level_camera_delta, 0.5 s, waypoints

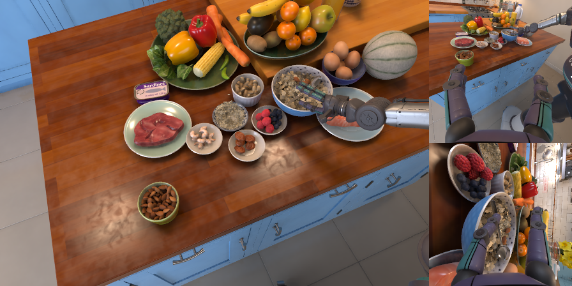R 206 625 477, -71 43 55, -25 -89 37, 41, tips 0 -5 101, 8 47 99, -8 48 98. L -49 478 -92, 25 30 92, 97 -5 -25, 83, tips 0 50 96, 8 -49 97, -8 -49 97. Camera 721, -4 87 50, 100 4 0

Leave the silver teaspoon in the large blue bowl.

R533444474500500500501t500499500i500503498m500502499 L500500500
